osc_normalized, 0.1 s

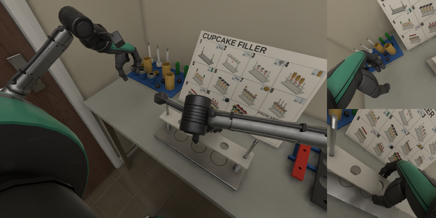R 402 114 898, -1 1 -100, 100 -10 -1, 51, tips 15 13 124, 24 79 125, 6 79 125, -10 43 56, -22 42 51. L 431 406 1007, 1 -1 -100, -100 1 -1, 38, tips 15 -20 124, 24 -73 125, 6 -73 126, -10 -40 66, -21 -39 60. Base. Head 33 43. Camera 112 45 1322, 55 40 -74, 54 -84 -5

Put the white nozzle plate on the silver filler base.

[-0.003, -0.002, -0.006, 0.000, 0.000, 0.000, -0.12, 0.000, -0.006, 0.001, 0.001, 0.006, 0.001, 0.000, 0.000, 0.000, 0.000, 0.000, 0.000, 0.000, 0.000, 0.000, 0.000, 0.000, 0.000, 0.000, 0.000, 0.000, 0.20, 0.000, 0.000, 0.000, 0.000, 0.000, 0.000, 0.000, 0.000, 0.000, 0.000, 0.000, 0.000, 0.000, 0.000, 0.000, 0.000, 0.000, 0.000, 0.000, 0.000]
